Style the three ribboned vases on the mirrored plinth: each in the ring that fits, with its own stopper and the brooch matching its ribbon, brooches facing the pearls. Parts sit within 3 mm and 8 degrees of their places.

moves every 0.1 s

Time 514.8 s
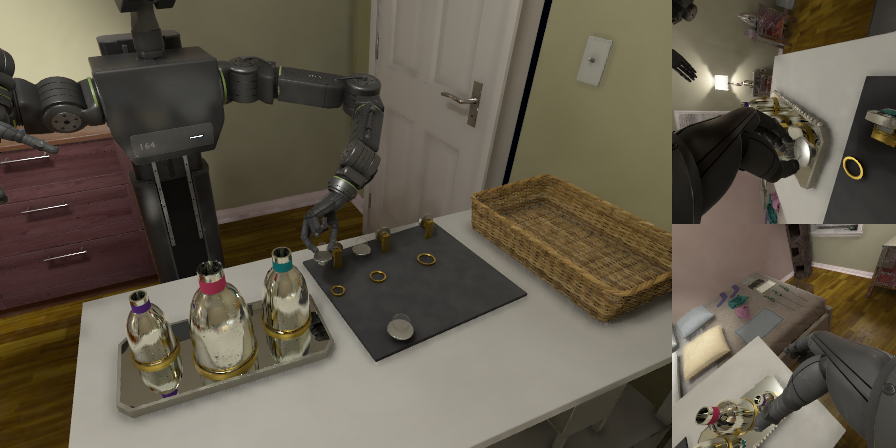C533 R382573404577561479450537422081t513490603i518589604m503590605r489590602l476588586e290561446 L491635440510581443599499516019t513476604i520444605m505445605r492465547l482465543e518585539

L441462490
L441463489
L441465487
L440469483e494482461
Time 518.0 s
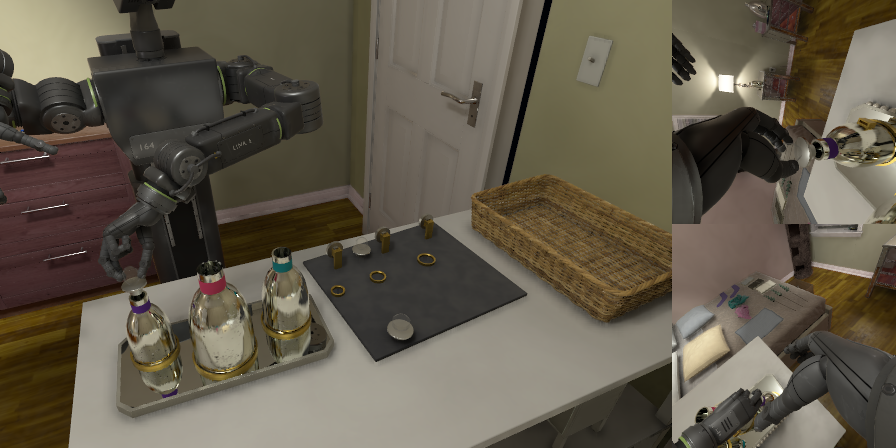C533 R382573404577561479450537422081t513490603i518589604m503590605r489590602l476588586e290561446 L415615394509581442599500515019t512476604i520444605m505445605r492464547l482465543e482573478

L502502501502500502500
L502503501504500503500
L502503501504500504500
L501507501
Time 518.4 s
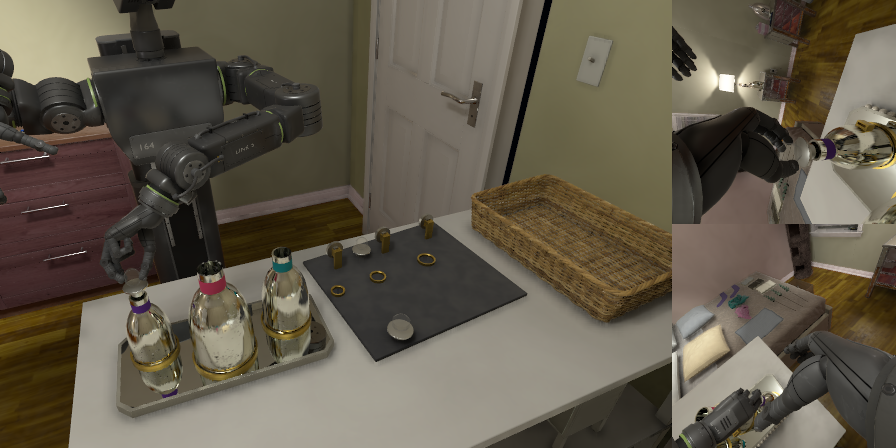C533 R382573404577561479450537422081t513490603i518589604m503590605r489590602l476588586e290561446 L415616394507584445599502515019t512476604i520444605m505445605r492464547l482465543e482574478

L501511501t502486496
L500512501
L500511501
hold
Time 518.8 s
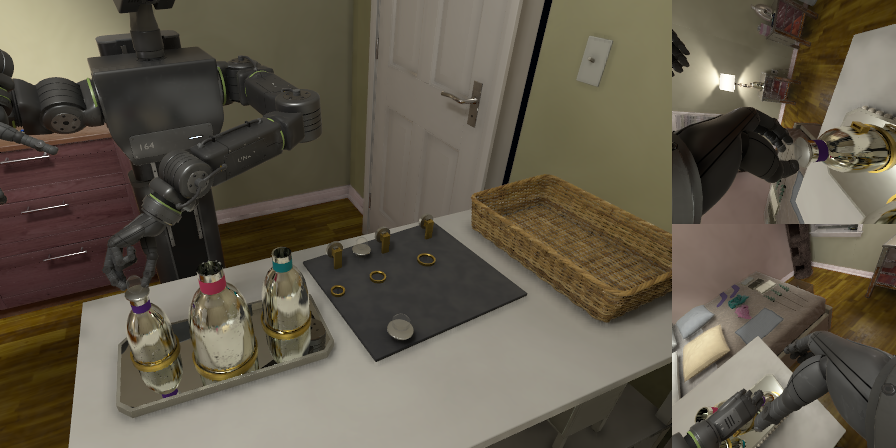C533 R382573404577561479450537422081t513490603i518589604m503590605r489590602l476588586e290561446 L415620394505584446599504516019t512476604i520444605m505445605r492464547l482465543e481577478

L500503502
hold
hold
hold
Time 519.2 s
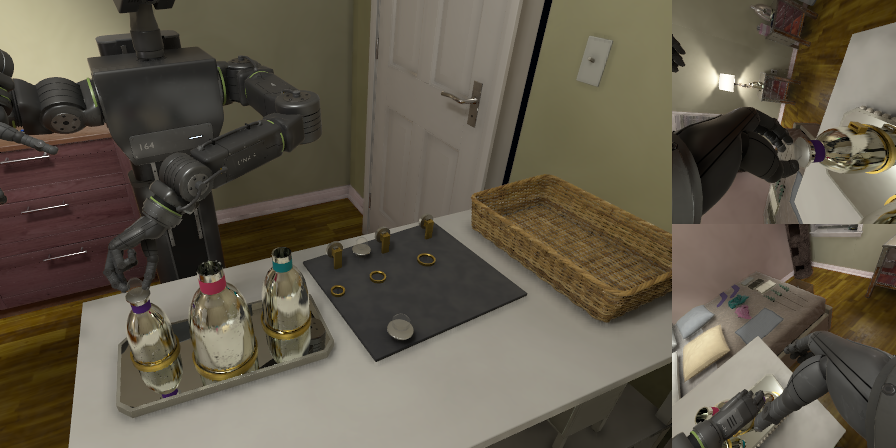C533 R382573404577561479450537422081t513490603i518589604m503590605r489590602l476588586e290561446 L415621394505584446599503515020t512477604i520444605m505445606r492464547l482465543e481578478

hold
Lt501493498i499504499m500504499
Lt501500500i500501500m500501500
Lt500501500i500499500m500499500
Lt500501500i500498500m500498500
Lt500501500i500497500m500498500
Lt500502500i500497500m500497500
L500493505t500508500i500492500m500491500r500500501l500500502
L500487509t500513500i500487500m500487500r500501505l500501503
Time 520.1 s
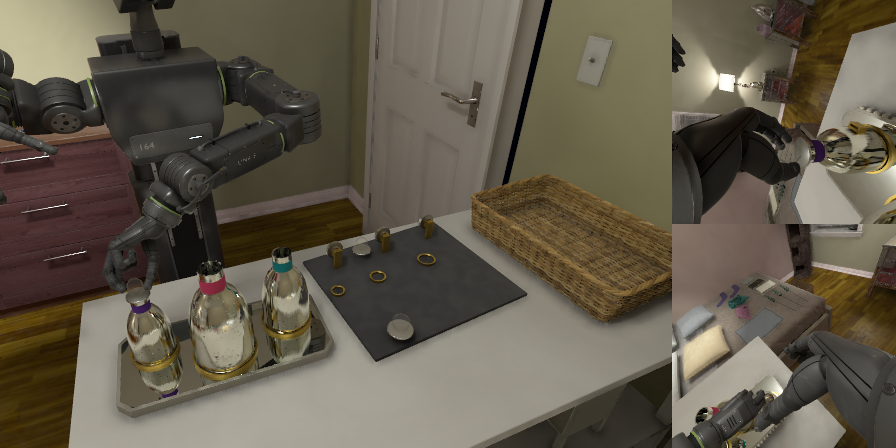C533 R382573404577561479450537422081t513490603i518589604m503590605r489590602l476588586e290561446 L415621394505584446599503515029t512481604i520439605m505440606r492464548l482465543e481578478

L501482512500499500500t500517500i500484500m500484499l501502503
L505482514500498500500t500518500i500483500m500483499r500501502l500501504
L515479518500495500500t500515500i500487500m500486500r500500502e516478512
L527475522500491499500m500491500e524473520
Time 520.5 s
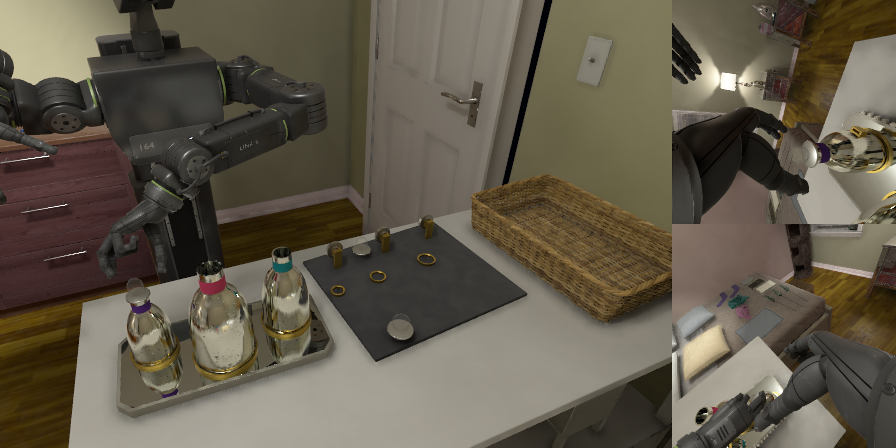C533 R382573404577561479450537422081t513490603i518589604m503590605r489590602l476588586e290561446 L417615398507584446598503518071t512502605i520418606m505419605r492466552l482467548e485573480

L540471526500487499500l500500501e530470528
L549471527500484499500r500500502l500500501
L557474526499482499500
L562480522499481498500
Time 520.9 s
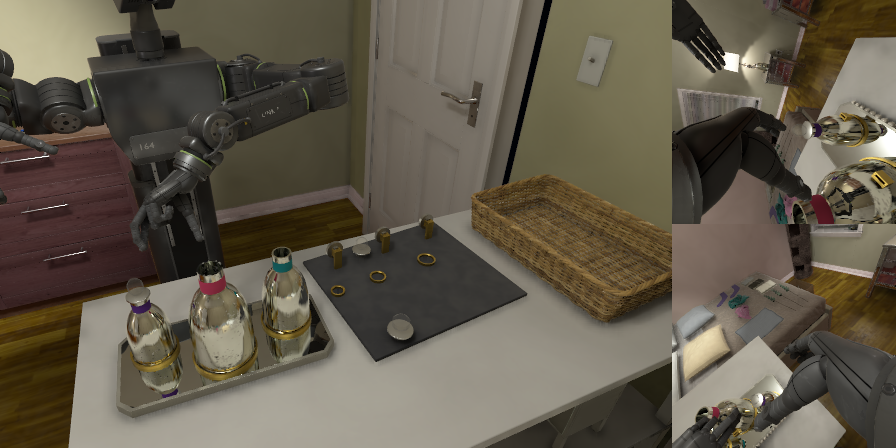C533 R382573404577561479450537421081t513490603i518589604m503590605r489590602l476588586e290561446 L432606407517584448594502534078t512506605i520415605m505415605r492466554l482467549e497563492

L565490516499481498500r500501501l501500501
L567500509500481498500e522498531
L567511503500480498500e518503526
L566519498500480498500e514508520
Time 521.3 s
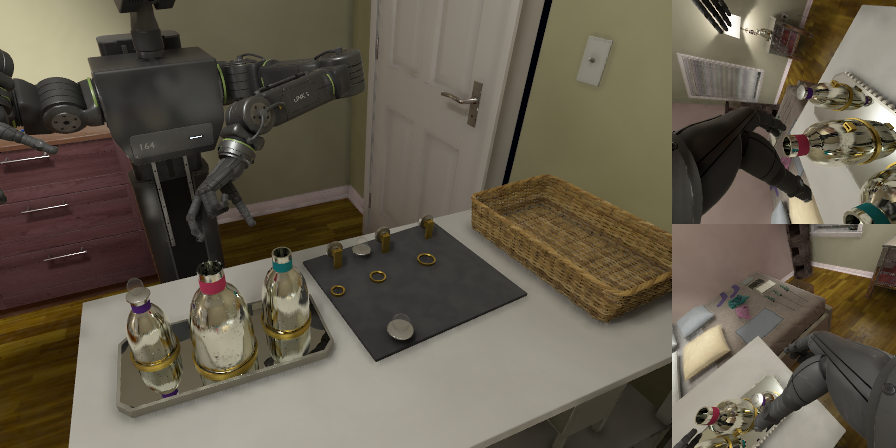C533 R382573404577561479450537421081t513490603i518589604m503590605r489590602l476588586e290562446 L455604410530583452584501555078t512506605i520415605m505415605r492466555l482467550e505562503

L564526495499481498500e511514514
L562530493499481498500e508517509
L560533493499482498500e506518506
L559535493499482498500
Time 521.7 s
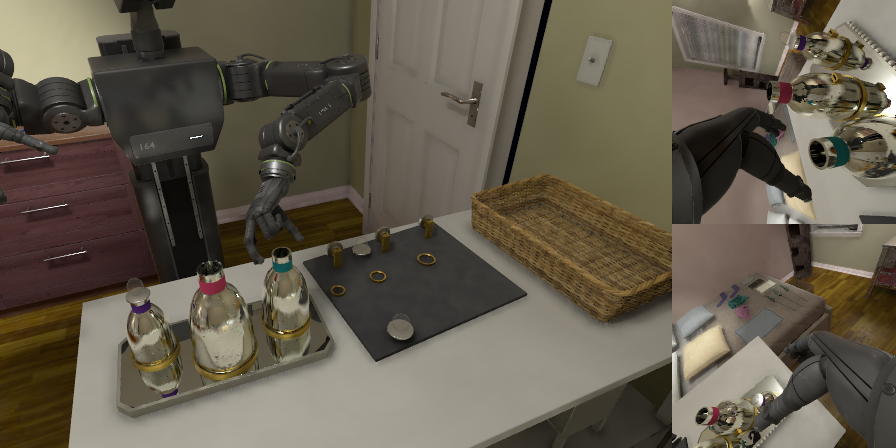C533 R382573404577561479450537422081t513490603i518589604m503590605r489590602l476588586e290562446 L477614408541582460569500572078t512506605i520415605m505415605r492467555l482467550e509567508

L558537495499483498500
L558538497499484498500
L558538499499485498500
L557538500499486498500
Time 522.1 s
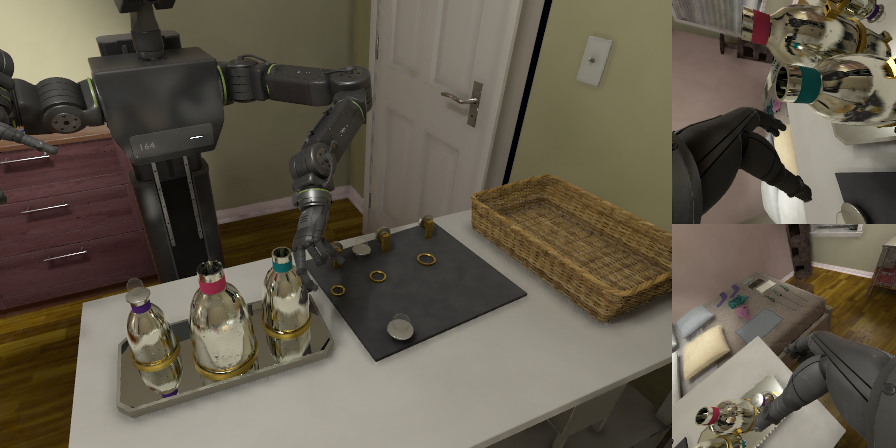C533 R382573404577561479450537422081t513490603i518589604m503590605r489590602l476588586e290562446 L498627406550581468554500584078t512506605i520415605m505415605r492467555l482467550e510574509

L556538502499487498500
L553537503499488498500e499520500
L548533504499490498500e498517499
L540528504499492499500e497513495
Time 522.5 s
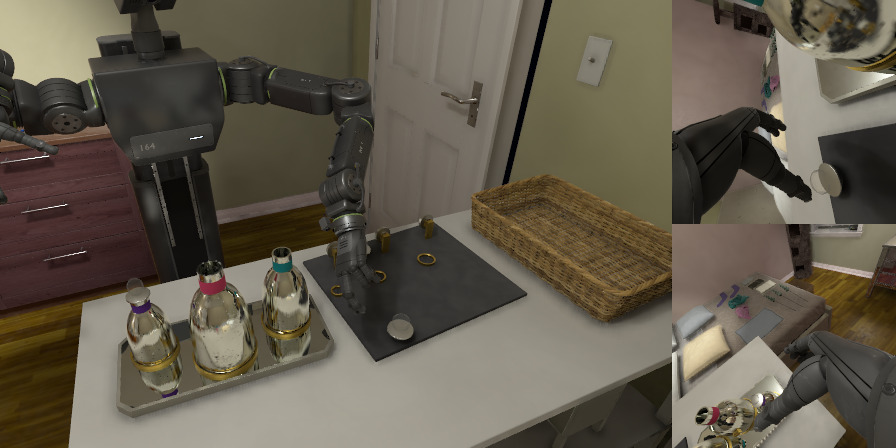C533 R382573404577561479450537422081t513490603i518589604m503590605r489590602l476588586e290562446 L517640407555580475541500591078t512506605i520415605m505415605r492467555l482467550e510581510

L529520502499494499500e496511494
L518515501
L509508500
L504504501
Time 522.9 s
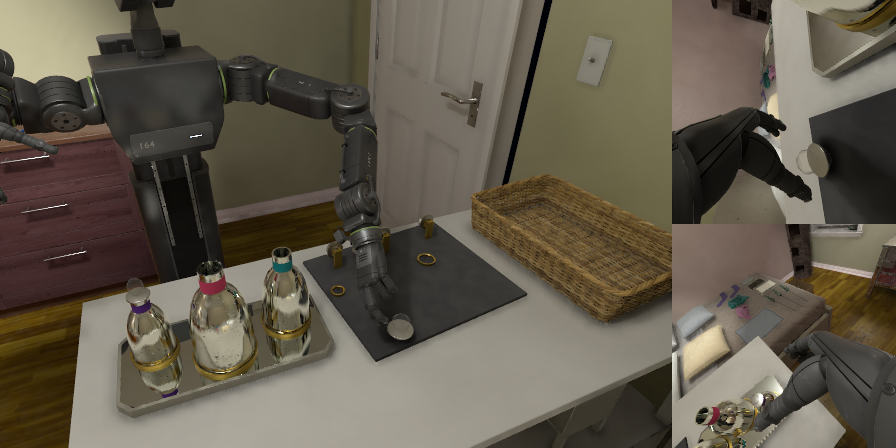C533 R382573404577561479450537422081t513490603i518589604m503590605r489590602l476588586e290561446 L525646407557579478536500593078t512506605i520415605m505415605r492467555l482467550e509584508

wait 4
L499499501
hold
L498499500
hold
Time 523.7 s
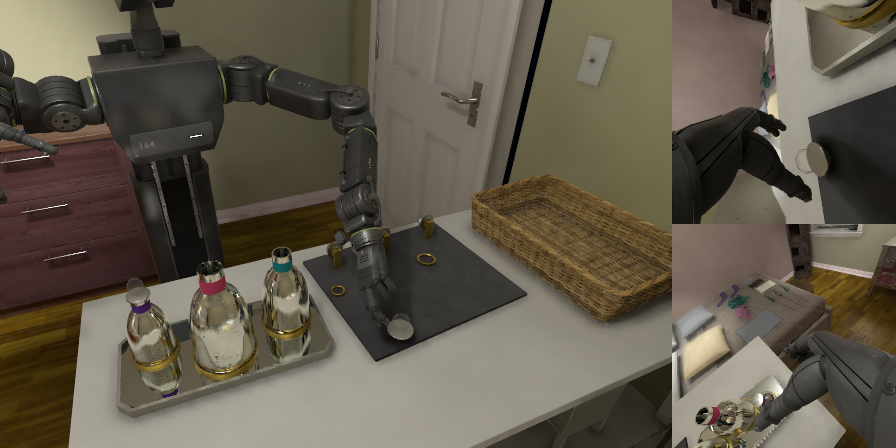C533 R382573404577561479450537422081t513490603i518589604m503590605r489590602l476588586e290561446 L525646407557579478536500593078t512506605i520415605m505415605r492467555l482467550e509585508

hold
hold
L504505501500499500500t500498500i500502500m500503500
L508511499t500492500i500508500m500508500
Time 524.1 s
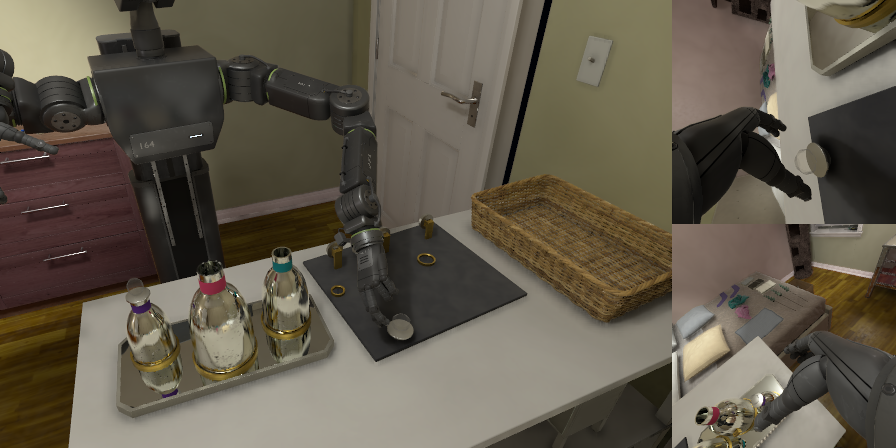C533 R382573404577561479450537422081t513490603i518589604m503590605r489590602l476588586e290561446 L526647407557579478536500593075t512504605i520417606m505417605r492467555l482467550e509585508

L513517498t500489500i500511500m500512500
L514520496t500490500i500511500m500511500
L513517496t500499500i499500500m500501500
L509513498t500493500i499503500m500504500r500500499l500500499
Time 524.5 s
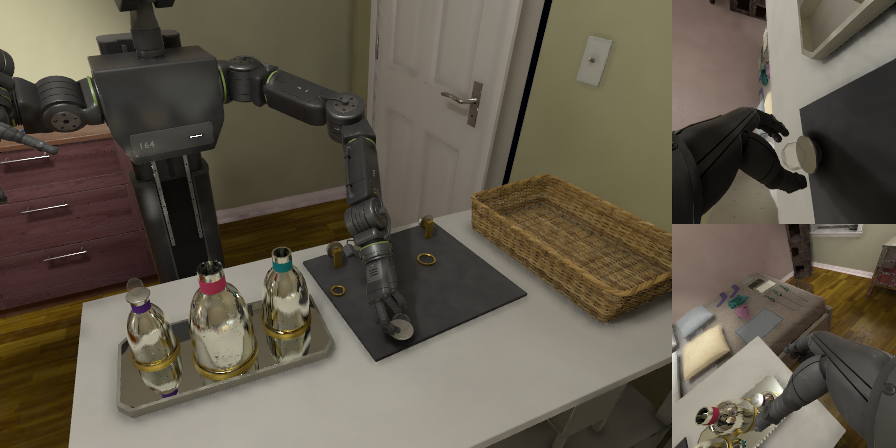C533 R382573404577561479450537422081t513490603i518589604m503590605r489590602l476588586e290561446 L530654405557579478536500593057t512495605i520426606m505426605r492467555l482467550e507588505

L505507499t500497500i500503500m500503500r500499500l500501500
Li500503500
L500500501t500499500m500502500
Lt501492499i500503499m500504499r500500499l500500499
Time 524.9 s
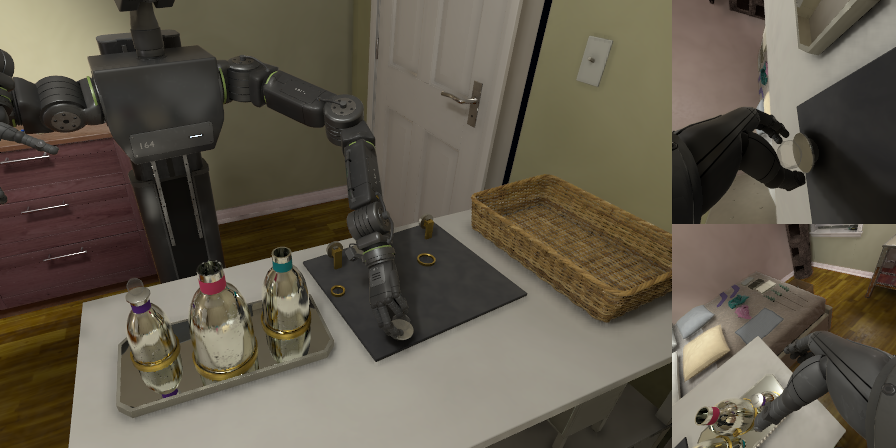C533 R382573404577561479450537422081t513490603i518589604m503590605r489590602l476588586e290561446 L531655405557579478536500593048t512491605i520429606m505431605r492466555l482468550e506589503

Lt500501500i500499500m500501500r500501500l500499500
Lt500502500i501500500m500499500
Lt500497500i500505500m500505500r500500501
Lt500489500i500512500m500511500
Lt500488500i500512500m500511500
